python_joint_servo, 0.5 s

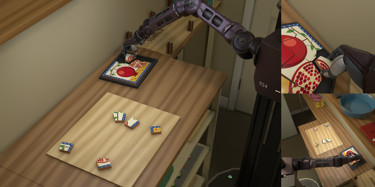R joints 44 110 -100 66 120 -15 17, 150 -748 46, 0 0 -100, 40 -91 0, 23, tips 13 15 104, 12 64 105, 6 38 53, -8 35 48, -18 34 43. Torso joints 657. Base. Camera 1373 511 1138, -57 -55 -60, -70 72 1
arm.servo_j([0.773, 1.919, -1.739, 1.156, 2.101, -0.270, 0.291])
arm.gripper.move(0.023)
arm.move_thumb(0.013, 0.015, 0.104)
arm.move_index(0.012, 0.064, 0.105)
arm.move_middle(0.006, 0.038, 0.053)
arm.move_ring(-0.008, 0.035, 0.048)
arm.move_little(-0.018, 0.034, 0.043)
torso.move(0.657)
base.move(0.000, 0.000, 0.000)

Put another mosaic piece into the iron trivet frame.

arm.servo_j([0.768, 1.898, -1.757, 1.148, 2.100, -0.249, 0.303])
arm.gripper.move(0.008)
arm.move_thumb(0.013, 0.027, 0.102)
arm.move_index(0.014, 0.051, 0.103)
arm.move_ring(-0.008, 0.035, 0.047)
